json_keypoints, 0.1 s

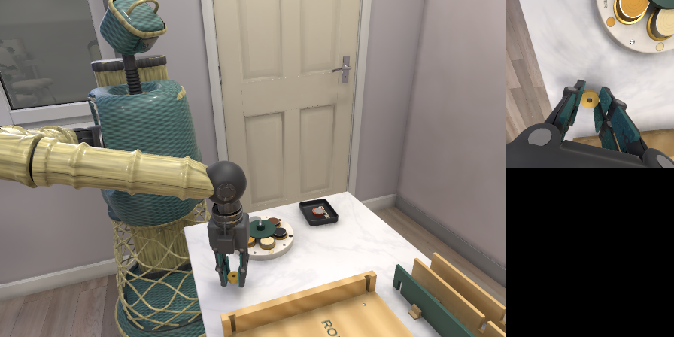R 669 133 42, 0 0 -100, 44 90 0, 27. Camera 1235 9 574, -86 28 -43, 33 94 -6
{"arm": {"points": [668.1, 133.0, 162.1, 658.3, 111.6, 42.1, 678.9, 153.7, 42.1]}}

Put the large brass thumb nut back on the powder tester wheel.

{"arm": {"points": [663.0, 137.2, 197.2, 656.5, 119.4, 77.2, 670.7, 154.6, 77.2]}}
